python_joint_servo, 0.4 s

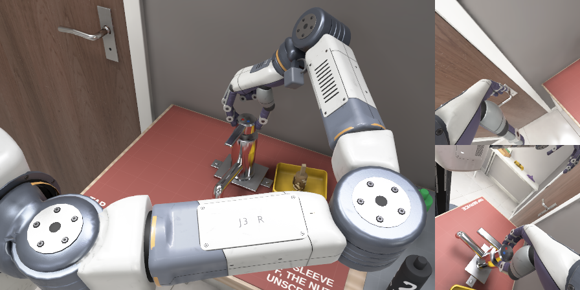R joints 100 62 -86 93 129 -85 -62, 493 -264 1005, 0 0 -100, -12 99 0, 32, tips 16 23 124, 25 70 125, 6 69 125, -11 42 56, -22 42 51. L joints 129 41 -78 107 96 -102 67, 451 142 1217, 0 0 -100, -100 0 0, 96, tips 15 12 123, 21 -106 124, 4 -106 125, -13 -107 122, -28 -104 102. Torso joints 597. Camera -84 -478 1487, 67 32 -67, 45 -89 3
right.servo_j([1.742, 1.080, -1.501, 1.628, 2.244, -1.486, -1.087])
right.gripper.move(0.032)
right.move_thumb(0.016, 0.023, 0.124)
right.move_index(0.025, 0.070, 0.125)
right.move_middle(0.006, 0.069, 0.125)
right.move_ring(-0.011, 0.042, 0.056)
right.move_little(-0.022, 0.042, 0.051)
left.servo_j([2.251, 0.722, -1.358, 1.869, 1.667, -1.788, 1.161])
left.gripper.move(0.096)
left.move_thumb(0.015, 0.012, 0.123)
left.move_index(0.021, -0.106, 0.124)
left.move_middle(0.004, -0.106, 0.125)
left.move_ring(-0.013, -0.107, 0.122)
left.move_little(-0.028, -0.104, 0.102)
torso.move(0.597)

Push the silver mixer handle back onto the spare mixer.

right.servo_j([1.722, 1.085, -1.503, 1.636, 2.235, -1.470, -1.099])
right.gripper.move(0.017)
right.move_thumb(0.018, 0.056, 0.112)
right.move_index(0.022, 0.052, 0.120)
right.move_middle(0.006, 0.053, 0.119)
right.move_ring(-0.011, 0.043, 0.056)
left.servo_j([2.250, 0.721, -1.358, 1.868, 1.666, -1.788, 1.160])
